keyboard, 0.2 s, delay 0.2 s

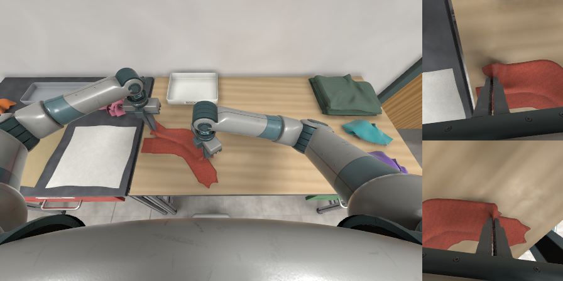R -17 651 306, 0 100 0, 56 0 -83, 4. L -265 651 447, 0 100 0, 100 0 0, 4. Base. Head 0 60. Camera 1509, 0 87 50, 100 0 0

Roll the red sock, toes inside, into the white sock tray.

R> a1 f9 s18 z2 L> a2 f9 s17 z2
